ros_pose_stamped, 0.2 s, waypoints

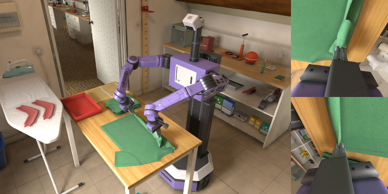R 483 -167 837, -48 1 -88, 88 -1 -48, 3. L 529 179 874, -29 1 -96, -96 2 29, 4. Base. Camera 1245 968 1763, -53 -68 -50, -79 61 0
right_pose: {position: {x: 0.4833, y: -0.1674, z: 0.8367}, orientation: {x: -0.689, y: -0.681, z: 0.174, w: 0.177}}
right_gripper: {position: 0.0033}
left_pose: {position: {x: 0.5287, y: 0.1793, z: 0.8738}, orientation: {x: 0.694, y: -0.705, z: -0.103, w: 0.102}}
left_gripper: {position: 0.0035}
base: {forward: 0.0000, left: 0.0000, turn_left: 0.000}

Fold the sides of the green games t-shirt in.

right_pose: {position: {x: 0.4936, y: -0.1672, z: 0.8298}, orientation: {x: -0.678, y: -0.669, z: 0.216, w: 0.217}}
right_gripper: {position: 0.0002}
left_pose: {position: {x: 0.5620, y: 0.1796, z: 0.8430}, orientation: {x: 0.693, y: -0.705, z: -0.106, w: 0.105}}
left_gripper: {position: 0.0004}
base: {forward: 0.0002, left: 0.0000, turn_left: -0.001}
